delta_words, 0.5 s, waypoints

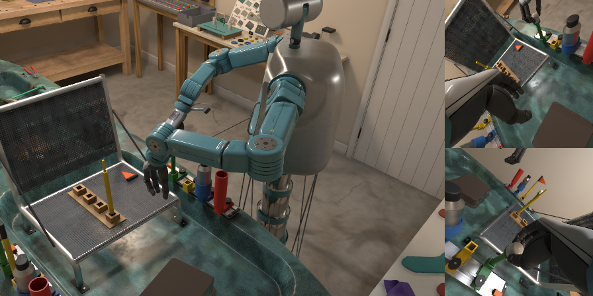R -131 891 1337, 1 100 -2, -68 -1 -73, 22, tips 16 28 124, 24 66 125, 5 65 125. L -135 820 970, 20 95 -24, 62 -31 -72, 40, tips 15 -19 124, 24 -74 125, 6 -74 126. Base. Camera 1066, 4 55 83, 100 -6 0

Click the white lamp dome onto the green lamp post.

R up 3 tipaway 0 close 15t503533487i497483494m500484493 L right 0 close 1t500499500i500500500m500501500 B500500500
